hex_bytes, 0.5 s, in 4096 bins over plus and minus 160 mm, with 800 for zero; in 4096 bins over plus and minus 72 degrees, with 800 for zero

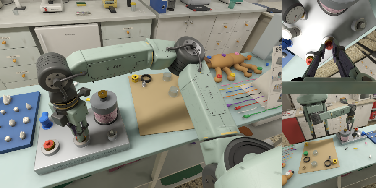R -184 461 284, 0 100 0, 92 0 -39, 21. Base. Camera 558, 4 69 72, 100 -5 0

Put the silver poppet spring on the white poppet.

9539424E9800800800D2D800800800
